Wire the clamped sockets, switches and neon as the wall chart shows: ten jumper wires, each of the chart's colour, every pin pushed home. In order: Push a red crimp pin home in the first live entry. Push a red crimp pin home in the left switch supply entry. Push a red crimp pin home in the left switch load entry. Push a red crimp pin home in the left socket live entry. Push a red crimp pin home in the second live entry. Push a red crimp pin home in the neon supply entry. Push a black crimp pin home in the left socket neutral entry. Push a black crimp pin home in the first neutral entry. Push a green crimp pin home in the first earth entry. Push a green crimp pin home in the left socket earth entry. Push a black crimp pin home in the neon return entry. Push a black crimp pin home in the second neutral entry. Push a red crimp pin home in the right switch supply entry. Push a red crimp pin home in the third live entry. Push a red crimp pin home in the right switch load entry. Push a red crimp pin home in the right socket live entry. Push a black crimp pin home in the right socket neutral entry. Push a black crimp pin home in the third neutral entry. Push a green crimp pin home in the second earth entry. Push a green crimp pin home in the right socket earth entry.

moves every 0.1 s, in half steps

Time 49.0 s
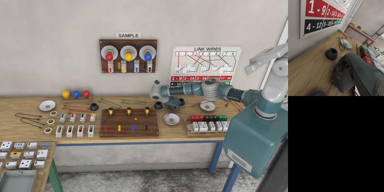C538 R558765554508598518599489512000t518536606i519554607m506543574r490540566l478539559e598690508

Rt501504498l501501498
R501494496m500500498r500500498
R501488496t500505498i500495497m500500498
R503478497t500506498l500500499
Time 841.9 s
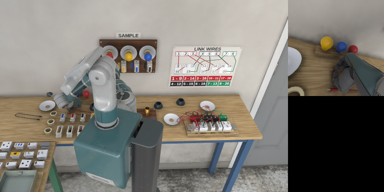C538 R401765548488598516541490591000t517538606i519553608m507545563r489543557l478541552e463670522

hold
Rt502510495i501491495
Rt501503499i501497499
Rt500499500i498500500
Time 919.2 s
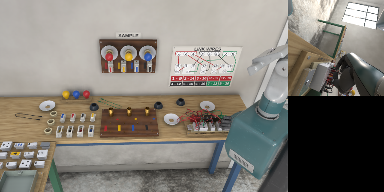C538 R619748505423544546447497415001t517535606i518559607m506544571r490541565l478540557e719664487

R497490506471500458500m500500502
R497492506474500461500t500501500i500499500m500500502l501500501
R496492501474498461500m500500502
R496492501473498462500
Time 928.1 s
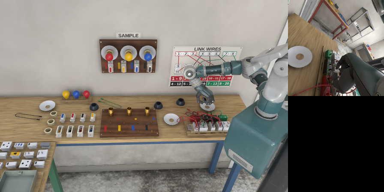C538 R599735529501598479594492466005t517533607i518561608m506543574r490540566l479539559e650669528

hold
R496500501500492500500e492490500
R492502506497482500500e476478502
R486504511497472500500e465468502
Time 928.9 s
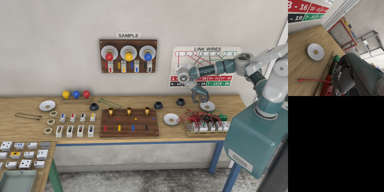C538 R594738535511597476599491510005t517533607i518561608m506543574r490540566l479539559e639664528

R475524528494442497500
R473532527494440497500
R476538527496440496500
R478542523497448497500
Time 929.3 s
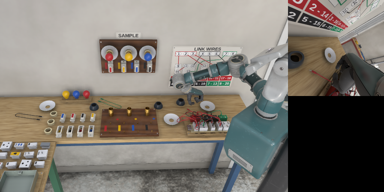C538 R589745542523595479586490551005t517533607i518561608m506543574r490540566l479539559e631666527

R482542519499456499500e452474492
R487540513499470499500
R492530509501482499500e477506495
R497522500500492500500e496520499
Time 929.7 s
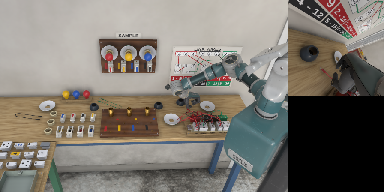C538 R587754545528594483574489567005t517533607i518561608m506543574r490540566l479539559e624664525

Re500508500
hold
hold
hold
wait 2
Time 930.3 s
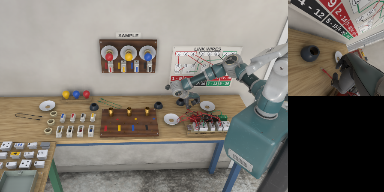C538 R587754545528595484574490567005t517533607i518561608m506543574r490540566l479539559e624665525

R497508497510504507500t500498500i500502500
R494518500520506517500
R490528501530508524500t500499500
R489536503534510528500
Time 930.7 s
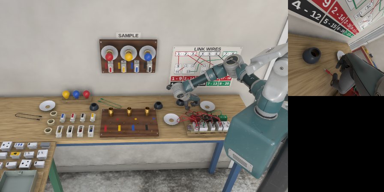C538 R585757546517598495577490563007t517531607i518563608m506543574r490540566l479539559e626666526

R490536501530510524500
R493532499521506515500
R496524499511502508500
R497514497506502503500
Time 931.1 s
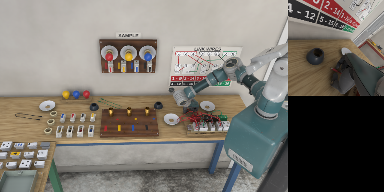C538 R583765547505599510581490557007t517531606i518563608m506543574r490540566l479539559e627670526

R500506497
hold
Rt501498501
Rt501498502
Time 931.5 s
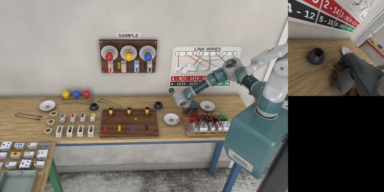C538 R583765547505599512582490557006t517532605i518563608m506543574r490540566l479539559e626670526

Rt501501502i500497500
R501498499t501503502i501494500
R501494499t501504501
R501494499i500494499
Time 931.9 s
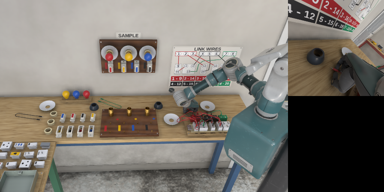C538 R583765547505599511582490557001t518535607i519558608m506543574r490540566l479539559e626670526

Rt500502500i500494500
hold
Rt500502498i501496497
Rt502513491i503487490m500500498r500501498l500501498
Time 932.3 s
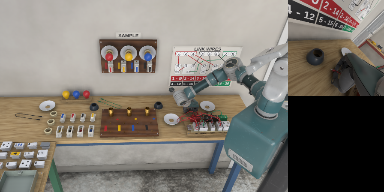C538 R583764547505599511582490557000t518536607i519554608m506543574r490540566l479539559e626670526

Rt503522484i505480483m500500497r500500497l501500497
Rt504525482i506477481m500500497r500500497l501501497
R500498497i505478482m500500497r500500497l501501497
R500494497m500500497r500500497
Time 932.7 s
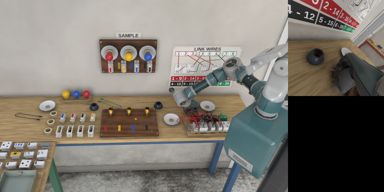C538 R583764547505599511582490557000t517538604i519552606m506543570r490540562l479540556e626670526

R500488497m500500497r500500497l500500498
R500480497i505477482m500500497r500500497l500500498
R500474497
R500470497t505524483m500500497r500501497l500501498
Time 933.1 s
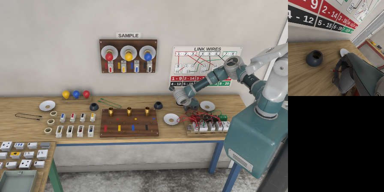C538 R583760547505599511582489557000t517539604i519552606m506543567r490540559l479540553e627668526

R500474497
R500484497
Rt505525482i505476481m500501498r499501499l500501499
R500498497
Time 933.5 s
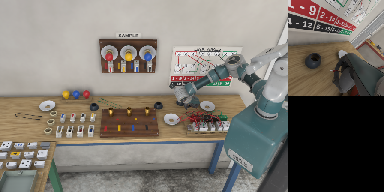C538 R583757547505599511582490557000t516539604i519552607m506544564r490541557l478541552e628666526

hold
Ri506476479m500501499r500502499
hold
hold
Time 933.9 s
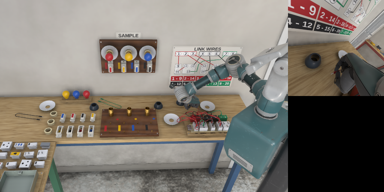C538 R583757547505599511582489557000t511540603i520550607m506545563r490543556l478542551e628666526

hold
Rt512524485i506478480
Rt514519490i504486488
Rt508511495i499501508l500500499
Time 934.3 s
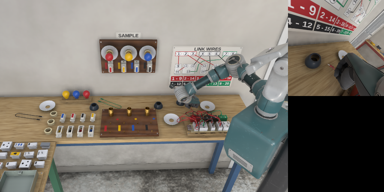C538 R583757547505599511582489557000t513554598i525529589m506545562r490543556l478542551e628666526

Ri498505511
Rt509512491i499502505
Rt505488506i496521513m500500502r500499501l501499501
Rm500499505r500498505l501498504
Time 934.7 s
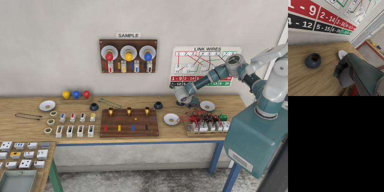C538 R583757547505599511582489557000t512555601i523531595m506545563r490543556l478542550e628666526

Rm500498507r500498507l501498506
Rm500499507r500498507l501499506
Rt505490504i497519512m500500506r500499505l500499504
Rl500500503
